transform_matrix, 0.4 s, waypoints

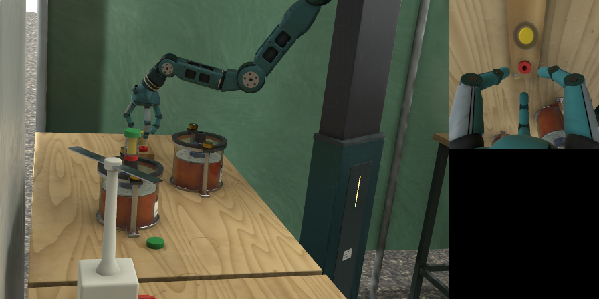R 459 335 93, 0 0 -100, -86 -52 0, 57, tips 0 -37 152, 32 18 152, -32 18 152. Base. Camera -1148 1630 660, 66 -70 -28, -70 -71 9
matrix: 0.516 -0.857 0.003 0.459 -0.857 -0.516 0.003 0.335 -0.001 -0.004 -1.000 0.093; gripper: 0.057; thumb: 0.000 -0.037 0.152; index: 0.032 0.018 0.152; middle: -0.032 0.018 0.152
base: 0.000 0.000 0.000

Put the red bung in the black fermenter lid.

matrix: 0.515 -0.857 0.001 0.461 -0.857 -0.515 0.002 0.333 -0.001 -0.002 -1.000 0.047; gripper: 0.043; thumb: 0.000 -0.029 0.152; index: 0.026 0.015 0.152; middle: -0.026 0.015 0.152
